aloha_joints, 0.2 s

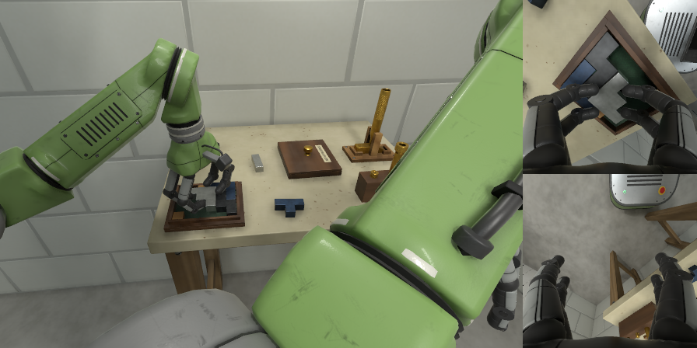R joints 7 -39 77 79 108 161 11, 393 -236 106, 0 0 -100, 0 100 0, 126, tips 18 -74 147, 18 74 147, -18 74 147, -18 -74 147. L joints -12 -21 20 118 122 144 136, 364 145 20, 11 0 -99, -99 -2 -11, 29, tips 18 23 131, 18 -22 131, -18 -23 131, -18 24 131. Torso joints 684. Base. Camera 112 -220 383, 62 53 -58, 65 -76 0
[-0.205, -0.370, 0.357, 2.052, 2.124, 2.508, 2.366, 0.23, 0.018, 0.023, 0.131, 0.018, -0.022, 0.131, -0.018, -0.023, 0.131, -0.018, 0.024, 0.131, 0.123, -0.677, 1.349, 1.377, 1.886, 2.818, 0.192, 1.00, 0.018, -0.074, 0.147, 0.018, 0.074, 0.147, -0.018, 0.074, 0.147, -0.018, -0.074, 0.147, 0.684, 0.000, 0.000, 0.000]

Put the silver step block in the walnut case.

[-0.206, -0.370, 0.359, 2.050, 2.120, 2.511, 2.363, 0.24, 0.018, 0.025, 0.131, 0.018, -0.023, 0.131, -0.018, -0.024, 0.131, -0.018, 0.025, 0.131, 0.123, -0.677, 1.349, 1.377, 1.886, 2.818, 0.192, 1.00, 0.018, -0.074, 0.147, 0.018, 0.074, 0.147, -0.018, 0.074, 0.147, -0.018, -0.074, 0.147, 0.684, 0.000, 0.000, 0.000]
